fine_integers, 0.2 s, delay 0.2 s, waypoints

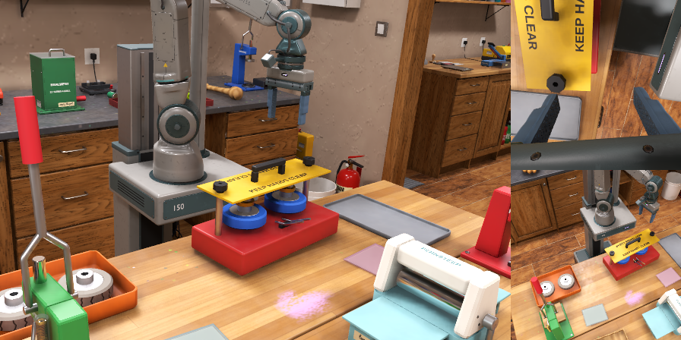R 351 131 279, 1 0 -100, -97 -24 -1, 80. Base. Camera 1319 -788 599, -72 61 -33, 63 77 7
35141,13069,27907,-24724,19299,-155,7954,0,0,0

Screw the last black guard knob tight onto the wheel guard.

done
